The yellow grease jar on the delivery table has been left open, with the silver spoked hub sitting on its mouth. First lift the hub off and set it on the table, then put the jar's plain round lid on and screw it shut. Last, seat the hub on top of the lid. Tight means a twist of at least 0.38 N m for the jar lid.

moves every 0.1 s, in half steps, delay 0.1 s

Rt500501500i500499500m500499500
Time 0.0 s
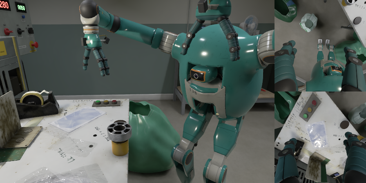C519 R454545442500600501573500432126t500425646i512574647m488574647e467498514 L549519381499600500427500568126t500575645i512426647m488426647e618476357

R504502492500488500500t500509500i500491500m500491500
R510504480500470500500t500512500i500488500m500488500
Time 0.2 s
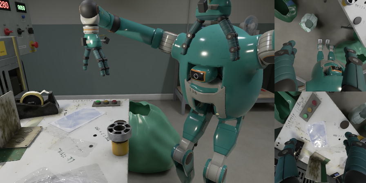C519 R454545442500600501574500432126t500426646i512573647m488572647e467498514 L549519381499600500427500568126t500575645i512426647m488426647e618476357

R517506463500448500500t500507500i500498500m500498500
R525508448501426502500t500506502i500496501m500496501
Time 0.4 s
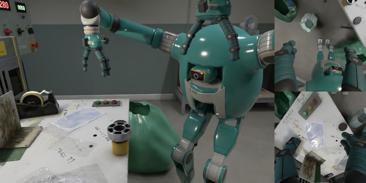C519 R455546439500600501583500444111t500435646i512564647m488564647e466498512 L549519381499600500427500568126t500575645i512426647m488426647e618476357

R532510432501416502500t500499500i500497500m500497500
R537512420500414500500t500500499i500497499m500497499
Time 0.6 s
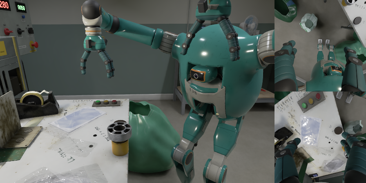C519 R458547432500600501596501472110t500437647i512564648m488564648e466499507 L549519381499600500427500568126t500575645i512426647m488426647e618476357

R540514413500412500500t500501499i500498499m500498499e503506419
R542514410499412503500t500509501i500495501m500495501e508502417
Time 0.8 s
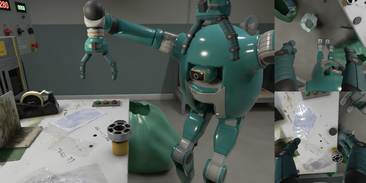C519 R463548423500600501600500504108t500436646i512561647m488561647e465500499 L549519381499600500427500568126t500575645i512426647m488426647e618476357

R542512410499412503500t500519502i500486502m500486502
R540514411500412500500t500501500i500498500m500498500
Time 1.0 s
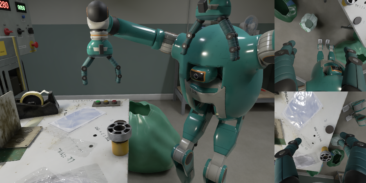C519 R467549413499600501593501537100t500442647i512559647m488559647e466500490 L549518381499600500427500568126t500575645i512426647m488426647e618476357

R540516413500412500500t500493499i500505499m500505499
R540514413498412501500t500490498
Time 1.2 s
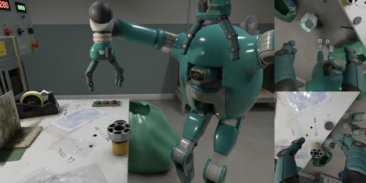C519 R472551404500600501576500566092t500446647i512555648m488555648e468502480 L549519381499600500427500568126t500575645i512426647m488426647e618476357

R542512412498412501500
R542514412499412503500
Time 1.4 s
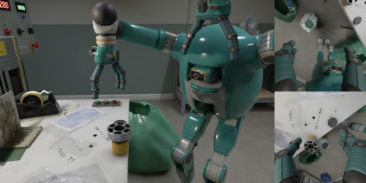C519 R477553394500600500550500587104t500439646i512560647m488560647e471503470 L549519381499600500427500568126t500575645i512426647m488426647e618476357

R540516417499414503500
R534520425499418503500t500499500
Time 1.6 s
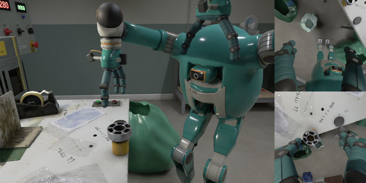C519 R481554384500600500518500598105t500439646i512561647m488561647e476505461 L549519381499600500427500568126t500575645i512426647m488426647e618476357

R525526443498432501500
R514534466498452501500
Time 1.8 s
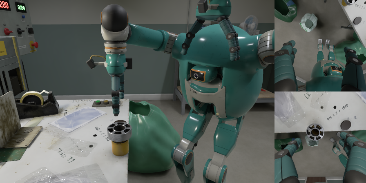C519 R485557377500600500488500599106t500438646i512561647m488561647e481507453 L549519381499600500427500568126t500575645i512426647m488426647e618476357

R506530485500472500500
R501516497
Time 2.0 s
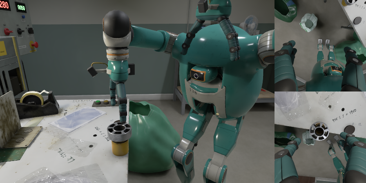C519 R486561374500600500473500596106t500438646i512561647m488561647e484509449 L549519381499600500427500568126t500575645i512426647m488426647e618476357

R500508500500498500500
hold
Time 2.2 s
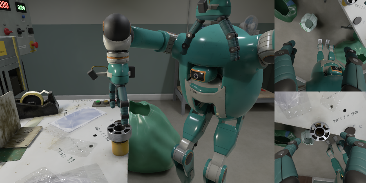C519 R486562374500600500471500596106t500438646i512561647m488561647e485510448 L549519381499600500427500568126t500575645i512426647m488426647e618476357

hold
R500502500
R498510501
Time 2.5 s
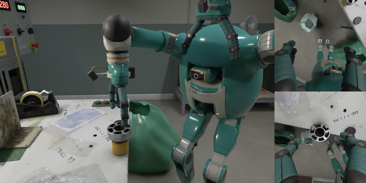C519 R486562374500600500471500596106t500438646i512561647m488561647e484510448 L549519381499600500427500568126t500575645i512426647m488426647e618476357

R497524499
R497538499
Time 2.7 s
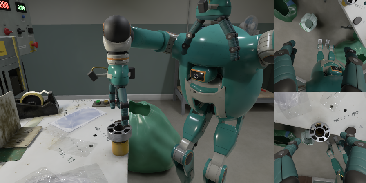C519 R486563374500600500471500596106t500438646i512561647m488561647e484511448 L549519381499600500427500568126t500575645i512426647m488426647e618476357

R496546499t500505500i500497500m500497500
R496546499t500512500i500489500m500489500
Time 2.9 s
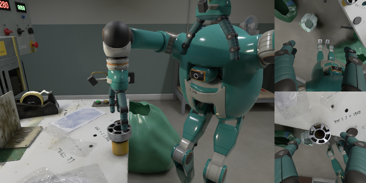C519 R486567373500600500471500596106t500438646i512561647m488561647e484513448 L549519381499600500427500568126t500575645i512426647m488426647e618476357

R497538499
R498526501t500508500i500489500m500489500
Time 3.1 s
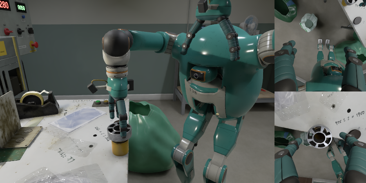C519 R485573373500600500471500596097t500443646i512557647m488557647e483516448 L549519381499600500427500568126t500575645i512426647m488426647e618476357

R498514501t500505500i500489500m500489500
Rt500504500i500489500m500489500
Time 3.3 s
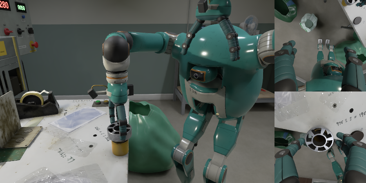C519 R485576373500600500471500596084t500449646i512550647m488550647e483517448 L549519381499600500427500568126t500575645i512426647m488426647e618476357

Rt500505500i500490500m500490500
Rt500508500i500495500m500495500
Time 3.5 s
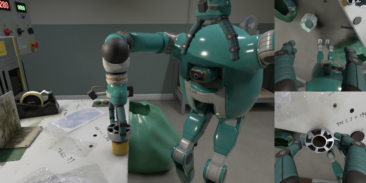C519 R485576373500600500471500596074t500451646i512543647m488543647e483518448 L549519381499600500427500568126t500575645i512426647m488426647e618476357

Rt500497500i500500499m500500499
Rt500507500i500493499m500492499
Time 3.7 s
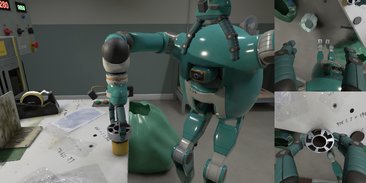C519 R485576373500600500471500596070t500453646i512540647m488540647e483518448 L549519381499600500427500568126t500575645i512426647m488426647e618476357

Rt500519498i500484497m500484497
Rt500529495i500479496m500478496
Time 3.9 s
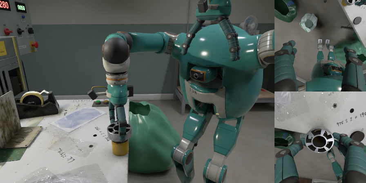C519 R485576373500600500471500596070t500452646i512539646m488540647e483518448 L549519381499600500427500568126t500575645i512426647m488426647e618476357

hold
Rt500530495i500477496m500476496
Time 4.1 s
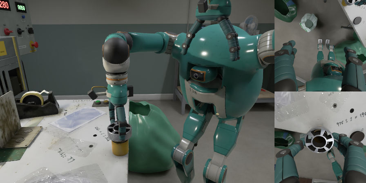C519 R485576373500600500471500596067t500454645i512538646m488539646e483518448 L549519381499600500427500568126t500575645i512426647m488426647e618476357

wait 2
R499486503500504500500t500529494m500476495 L495512497497508511500t500492500i500508500m500508500
R492474509500508500500 L487526492495516523500t500488500i500512500m500512500
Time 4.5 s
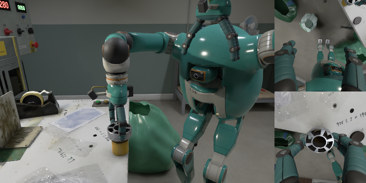C519 R485576373500600500471500596066t500454645i512537646m488538647e483518448 L549519381499600500427500568126t500575645i512426647m488426647e618476357

R475474525500512500500 L478544486492524534500t500489500i500511500m500511500
R457484542500514500500 L469558483492528545500t500492500i500511500m500511500
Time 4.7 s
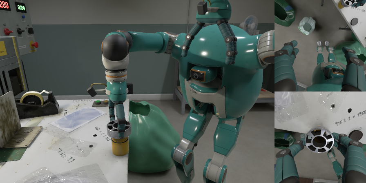C519 R484574374500600500474500597066t500454645i512537647m488538647e482516449 L548521380491600498431495572116t500568646i512434647m488434647e621477355

R440494560500516500500 L461570479491532549500t500493500i500511500m500511500
R429498570500518500500 L456580475491534549500t500494500i500504500m500504500
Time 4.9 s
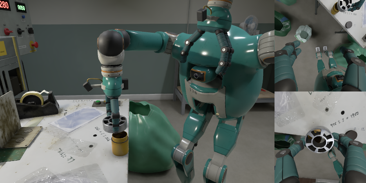C519 R480572379500600500479500598066t500454645i512537647m488538647e479515454 L544528378474597496441488580105t500562646i512440647m488440647e627482352

R426500575500518500500e459492573 L454584475491534549500t500494500i500504500m500504500e554560478
R426506575502516499500e465494571 L453584473490532552500t500502500e551560481
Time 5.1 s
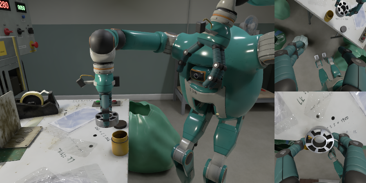C519 R472571386499600499486500599066t500454645i512537647m488538647e474515461 L539536376457590497454481587095t500558646i512446647m488446647e633489349

R434526566502516499500e472508560 L453584473490532552500t500493501i500511500m500511500e540562482
R444552554500516500500e478520547 L453586473492534551500t500497500i500501500m500501500
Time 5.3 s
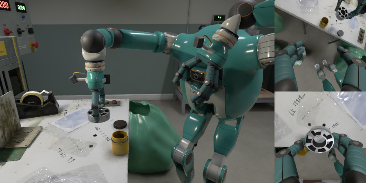C519 R464572395500600500492500600066t500454645i512537647m488538647e470514469 L533545373441580500469478593092t500556646i512447647m488447647e638495347

R466572532500512500500 L453586472492534551500t500492500i500505500m500505500
R487572513500508500500 L452586470490532552500t500500499i500496500m500496500
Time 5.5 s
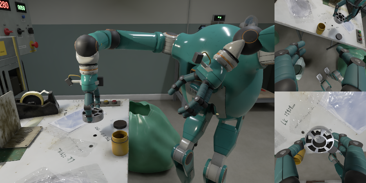C519 R458577401500600500498500600066t500454645i512537647m488538647e467516475 L527554370427568506486477596083t500553647i512452647m488452647e640502346

R498562501 L453588472490532552500
R500546500 L451586472492532551500t500503499
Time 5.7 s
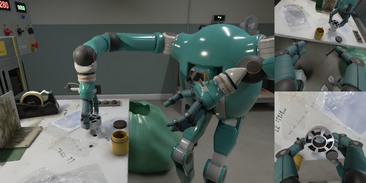C519 R456586402500600500502500600066t500454645i512537647m488538647e466520476 L522563367417554513503480598082t500550646i512452647m488452647e640511344

R500526500 L449586475491530549500
R500512500 L449580481490528546500
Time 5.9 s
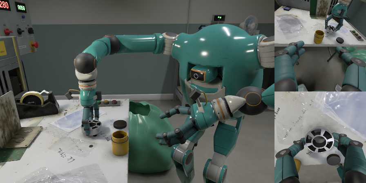C519 R456591402500600500502500600066t500454645i512537647m488538647e466523476 L516572365410538522518486597087t500552646i512449647m488449647e637521342

L458562493492522534500
L465544503496514525500
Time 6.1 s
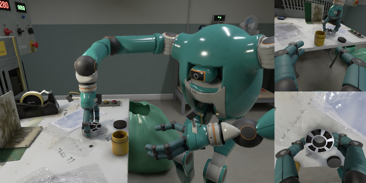C519 R456592402500600500502500600066t500454645i512537647m488538647e466523476 L511580363408523532531494595088t500553645i512448647m488448647e630531342

R500500500 L478524505498506513500
L491510503
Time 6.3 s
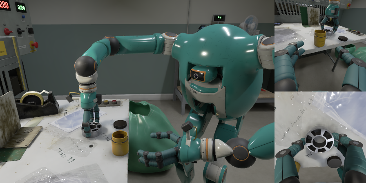C519 R456592402500600500502500600066t500455645i512537647m488538647e466523476 L507585363408515537537499593088t500553645i512448647m488448647e624538343

L496502501
hold
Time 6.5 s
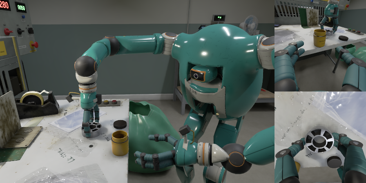C519 R456592402500600500502500600066t500455645i512537647m488538647e466523476 L506587363408514538538500592088t500553645i512448647m488448647e623540343

hold
hold
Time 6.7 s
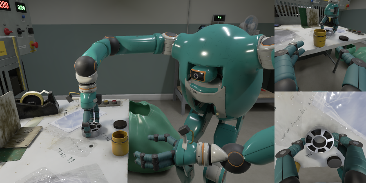C519 R456592402500600500502500600066t500455645i512537647m488538647e466523476 L505587364408514538538500593088t500553645i512448647m488448647e623540343

Rt500515499i500488499m500488499 L490502501
R500500500500498500500t500501500i500499500m500499500 L477504506
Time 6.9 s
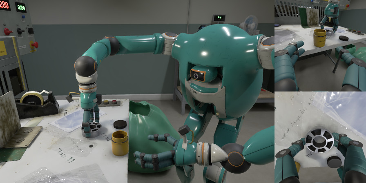C519 R456592402500600500502500600066t500454645i512537647m488538647e466523476 L505587364408514537538500593088t500553645i512448647m488448647e623540343

Rt500499500i500501500m500501500 L463506510
R500500500t500498500i500503500m500502500 L454508513
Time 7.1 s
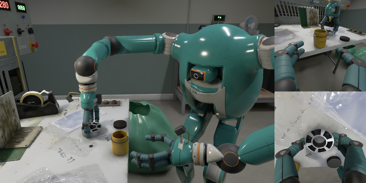C519 R456592402500600500501500600069t500453645i512538647m488540647e466523476 L502587364408514538538500593088t500553645i512448647m488448647e620541344

R500494500t500497500i500503500m500503500 L447510518
R500484500t500493500i500511500m500510500 L444510521t500493500i500503499m500503499
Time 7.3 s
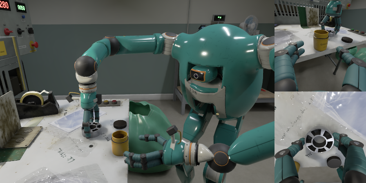C519 R456592402500600500501500600072t500452645i512540647m488541647e466523476 L496588366408514538538500593088t500553645i512448647m488448647e616542345

R500472500500488500500t500492500i500512500m500511500 L451506518t500485500i500511499m500511499
R503464501500472500500t500497500 L463504515t500487500i500511500m500511500
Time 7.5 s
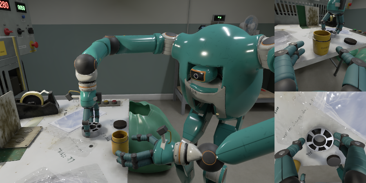C519 R456590402500600500500500600081t500448645i512546647m488546647e466523476 L490589368408514538538500592082t500549645i512450647m488450647e610544346

R513460506502454499500t500501500 L480504509t500493500i500512500m500512500
R525460511502440499500t500506501i500497500m500497500 L489502506i500512500m500512500
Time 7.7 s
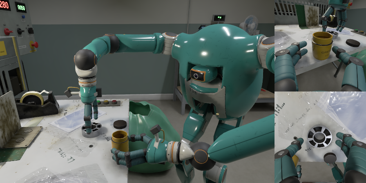C519 R456586402500600500486500599089t500445645i512551647m488551647e466521476 L487590369408514538538500593065t500540645i512458647m488458647e606545348

R537470515500434500500t500509500i500497500m500497500 L494500502t500496500i500512500m500512500
R544486519500434500500t500503500 Lt500489500i500512500m500512500
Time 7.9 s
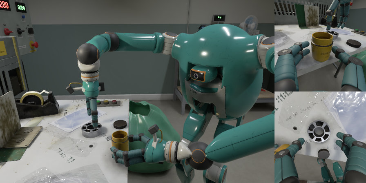C519 R460581404500600500463500593084t500449646i512550647m488550647e466519478 L486590370408514537538500593057t500540645i512465646m488465646e605546348

R547496520502436499500t500503500i500498500m500498500 Lt500488500i500511500m500511500
R547500522502436499500t500508500i500493500m500493500 Lt500499500i500501500m500501500
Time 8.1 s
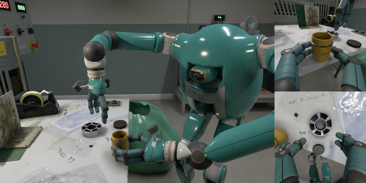C519 R465580406500600500441500581080t500452646i512549647m488549647e465518480 L486590370408514537538500593048t500535646i512471647m488470647e605546348

R549500522500434500500t500499500i500499500m500499500 Lt500490498i500507498m500508498
R549500520500436500500 Lt500479494i500515495m500515495
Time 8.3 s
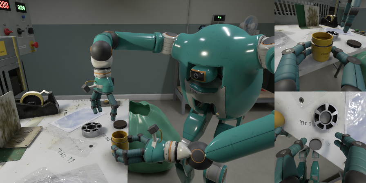C519 R470580409500600500423500563073t500456646i512546647m488545647e464518483 L486590370408514537538500593048t500536646i512471647m488470647e605546348

R547502520502436499500e498490513 Lt500471490i500521493m500521493
R544504517502442499500e499492509 Lt500472491i500520494
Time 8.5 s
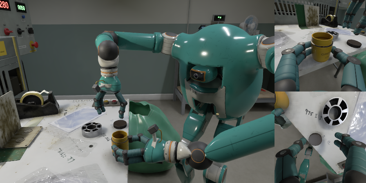C519 R475580411500600500409500542078t500452646i512547647m488547647e464518485 L486590370408514537538500593045t500535646i512472646m488472646e605546348

R532506513500456500500 Lt500472491i500521494m500522494
R520510510499470498500
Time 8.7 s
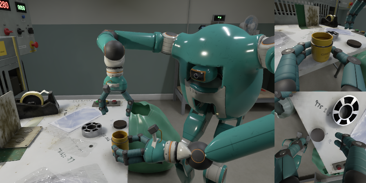C519 R480581413499600500403499522079t500451646i512547647m488547647e464516485 L486590370408514537538500593045t500534645i512472646m488472646e605546348

R510508505499484498500
hold
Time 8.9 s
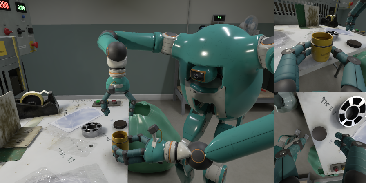C519 R481582414500600500401500513079t500451646i512547647m488547647e464517486 L486590370408514537538500593045t500534645i512472646m488472646e605546348

R502502499
hold
hold
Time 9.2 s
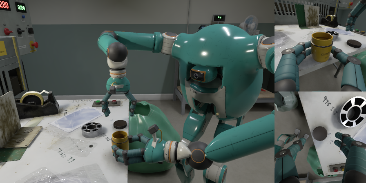C519 R482582414500600499401500512079t500451646i512547647m488547647e464517486 L486590370408514537538500593045t500534645i512472646m488472646e605546348

hold
R500508500
R500520500
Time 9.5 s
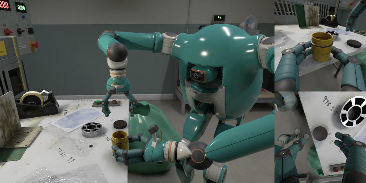C519 R482582414500600500401500512079t500451646i512547647m488547647e464517486 L486590370408514537538500593045t500534645i512472646m488472646e605546348

R500532500
R500538500
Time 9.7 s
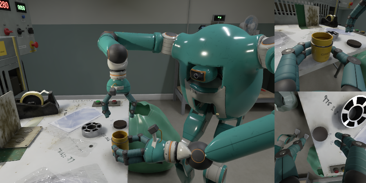C519 R482584414500600500401500512079t500451646i512547647m488547647e464518486 L486590370408514537538500593045t500534645i512472646m488472646e605546348

R502536499
R500530500t500503500i500496500m500496500
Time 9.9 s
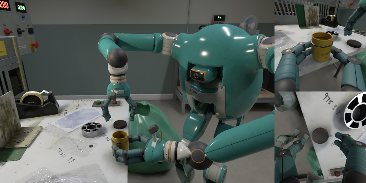C519 R482588414500600500401500512079t500451646i512547647m488547647e464520486 L486590370408514537538500593045t500534645i512472646m488472646e605546348

R500520500t500511500i500489500m500488500
R500510500t500511500i500488500
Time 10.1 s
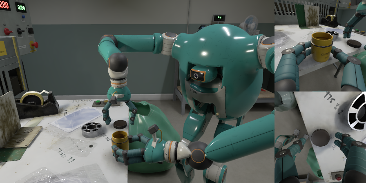C519 R482592414500600500401500512078t500452646i512547647m488547647e464522486 L486590370408514537538500593045t500534645i512472646m488472646e605546348

Rt500509500i500488500m500488500
R500502500t500511500i500488500m500488500
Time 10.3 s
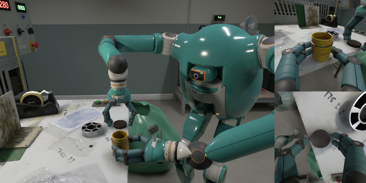C519 R482593414500600500401500512062t500460646i512539647m488538647e464523486 L486590370408514537538500593045t500534645i512472646m488472646e605546348

Rt500512500i500488500m500488500
Rt500511500i500494500m500494500
